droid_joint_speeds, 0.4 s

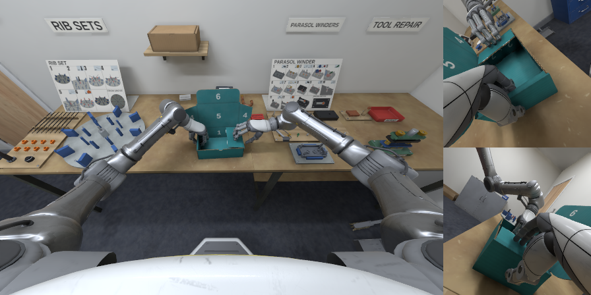R joints 43 45 -43 86 126 -57 -74, 616 -102 68, -2 55 -83, -2 83 55, 59, tips 13 14 134, 25 89 135, 7 90 135, -11 91 131. L joints 39 31 -34 95 68 -82 -37, 628 120 26, -1 8 -100, -11 99 8, 4, tips 17 -42 133, 24 -61 134, 6 -63 133, -11 -64 130. Torso joints 696. Base. Head 0 52. Camera 131 0 623, 62 0 -79, 0 -100 0

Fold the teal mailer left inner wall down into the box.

[0.33, 0.05, -0.50, 0.20, -0.48, 0.24, 0.54, 0.65, 0.002, 0.017, -0.001, -0.001, -0.013, 0.000, 0.000, -0.009, 0.000, 0.000, -0.011, 0.000, 0.01, 0.00, 0.00, -0.01, 0.01, 0.00, 0.00, 1.00, 0.013, 0.002, 0.002, 0.000, 0.005, -0.003, 0.000, 0.005, -0.003, 0.000, 0.000, 0.000, -0.003, 0.000, 0.000, 0.000, 0.00, 0.00]
